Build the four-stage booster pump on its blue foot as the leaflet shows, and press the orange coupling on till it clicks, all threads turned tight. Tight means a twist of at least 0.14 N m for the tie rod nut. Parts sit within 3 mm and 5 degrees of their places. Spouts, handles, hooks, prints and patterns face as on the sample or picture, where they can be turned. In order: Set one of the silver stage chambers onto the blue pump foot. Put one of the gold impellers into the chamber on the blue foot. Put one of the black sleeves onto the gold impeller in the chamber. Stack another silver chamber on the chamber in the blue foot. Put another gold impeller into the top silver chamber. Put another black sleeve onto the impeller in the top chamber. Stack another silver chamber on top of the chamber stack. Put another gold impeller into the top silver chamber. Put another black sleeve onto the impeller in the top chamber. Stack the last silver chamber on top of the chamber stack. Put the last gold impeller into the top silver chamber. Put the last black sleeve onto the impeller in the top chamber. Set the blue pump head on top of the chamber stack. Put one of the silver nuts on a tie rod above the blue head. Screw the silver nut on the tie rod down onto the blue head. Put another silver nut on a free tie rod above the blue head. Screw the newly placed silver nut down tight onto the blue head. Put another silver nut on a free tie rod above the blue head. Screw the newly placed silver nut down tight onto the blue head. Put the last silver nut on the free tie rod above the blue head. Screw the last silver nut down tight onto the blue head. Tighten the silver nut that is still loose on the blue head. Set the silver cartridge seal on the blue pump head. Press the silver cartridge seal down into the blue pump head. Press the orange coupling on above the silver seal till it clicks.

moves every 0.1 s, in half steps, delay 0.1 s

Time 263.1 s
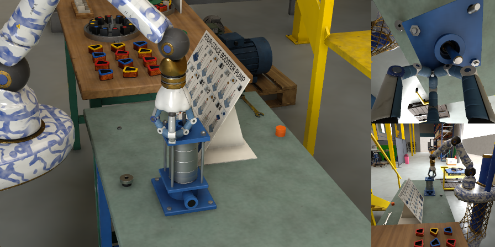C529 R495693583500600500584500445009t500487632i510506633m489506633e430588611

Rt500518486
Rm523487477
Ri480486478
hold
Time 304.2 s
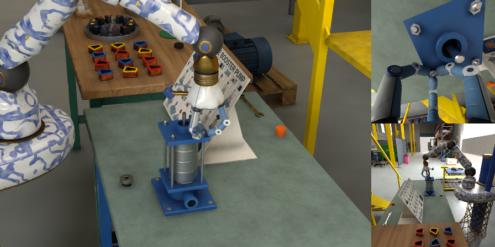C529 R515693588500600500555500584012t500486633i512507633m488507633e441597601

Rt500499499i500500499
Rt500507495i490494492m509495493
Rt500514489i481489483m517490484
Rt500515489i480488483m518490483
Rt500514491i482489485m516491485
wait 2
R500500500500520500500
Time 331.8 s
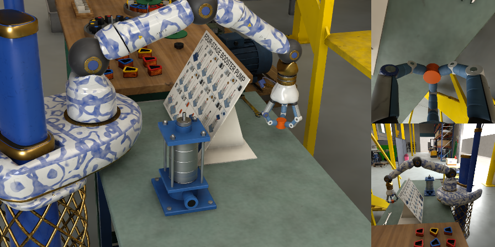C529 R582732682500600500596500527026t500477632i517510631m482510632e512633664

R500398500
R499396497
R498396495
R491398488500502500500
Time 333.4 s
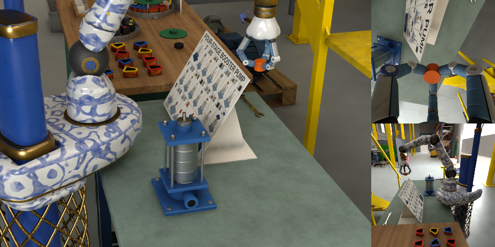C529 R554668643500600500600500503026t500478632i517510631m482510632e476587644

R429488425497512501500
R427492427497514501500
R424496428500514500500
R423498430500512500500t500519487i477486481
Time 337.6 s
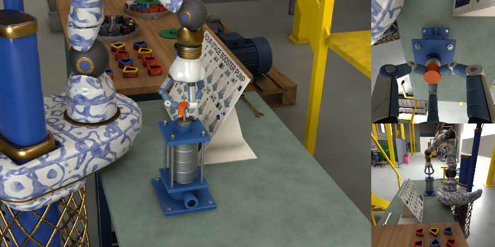C529 R502679596495600498596504474025t500478632i517510631m482510632e444577633

hold
R500500500
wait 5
R500506500
R500512500t500520485i478484481m524484477
R500518500
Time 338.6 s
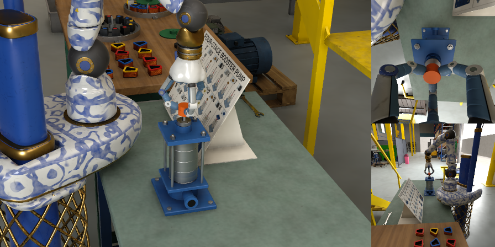C529 R502680595495600498596504474026t500478631i517510631m482510632e444577633

R500520500
R500520500
R500522500
R500522500t500520488i475486478m526486478
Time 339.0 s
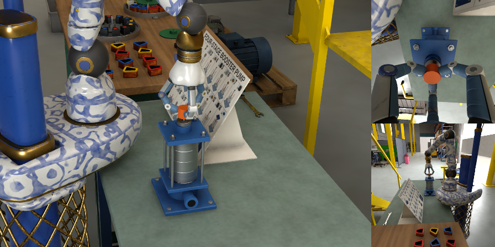C529 R502682595495600498596504474026t500477630i517509631m482509631e446577633

hold
hold
hold
R500504500
R500496500
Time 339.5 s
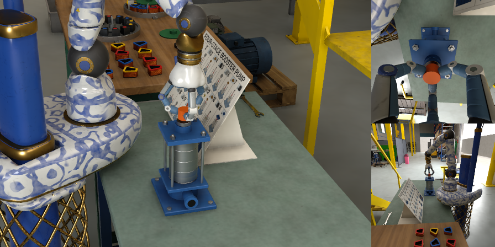C529 R502683595495600498597504474026t500477630i517509630m482509631e446578633

R500494500
hold
hold
R500500500
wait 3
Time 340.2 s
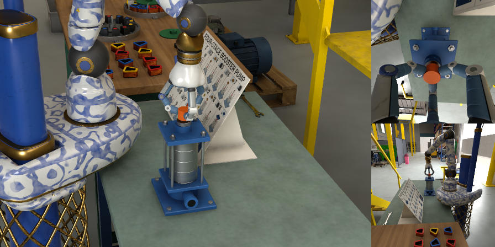C529 R502682595495600498596504474026t500477632i517510631m482509632e446578633

Rt500512493i483490488m517490488
Rt500502499i496498499m504498499
Rt500499500i500500501m500500501
Rt500499500i501501500m499501500
Rt500498499i501501499m499501499
Rt500498499i502501499m498501499
Rt500494500i506504500m494504500
Rt500496501i508504501m494505500
Rt500498501i505503501m496503500
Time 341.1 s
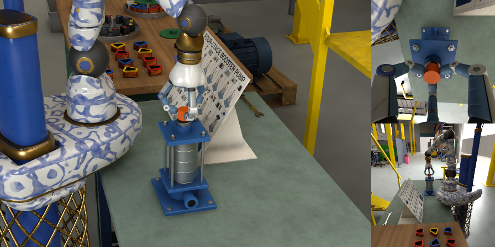C529 R502682595495600498596504474034t500473631i520512631m479511632e446578633

hold
hold
hold
R500482500
R502462501
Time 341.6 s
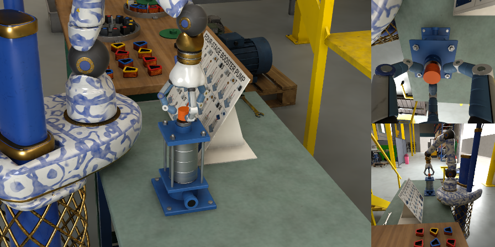C529 R502682595495600498596504474042t500471632i525515632m475514632e446578633

R500440500
R500424500
R499420502
R499428502
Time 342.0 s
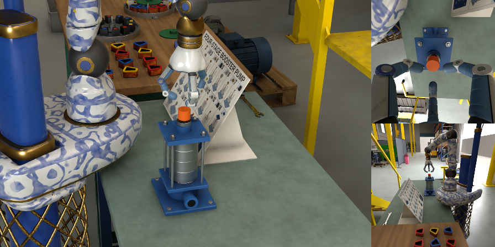C529 R502670595496600498596504474042t500471632i525515632m475514632e439577634

R500448500
R500468500
R502484501
hold
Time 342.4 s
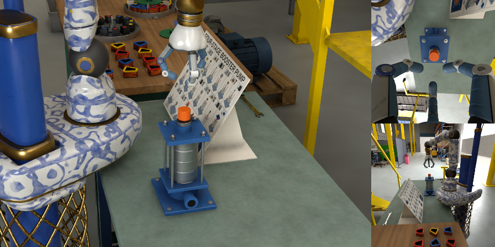C529 R502658595495600498596504474042t500471632i525515632m475514632e435577634

hold
hold
hold
hold
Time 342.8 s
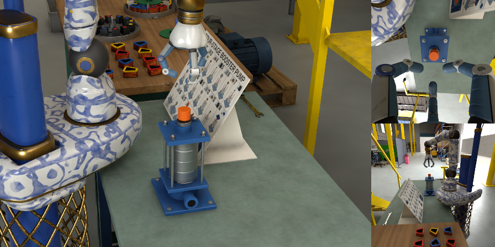C529 R502657596495600498596504474042t500471632i525515632m475514632e435577634

hold
hold
hold
hold
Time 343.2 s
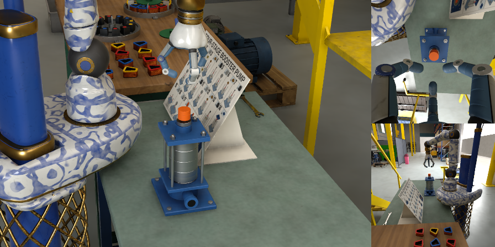C529 R502657596495600498596504474042t500471632i525515632m475514632e435577634

hold
hold
hold
hold
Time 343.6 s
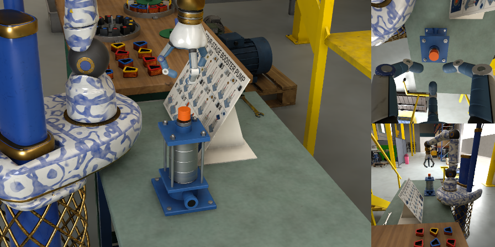C529 R502657596495600498596504474042t500471632i525515632m475514632e435577634

done
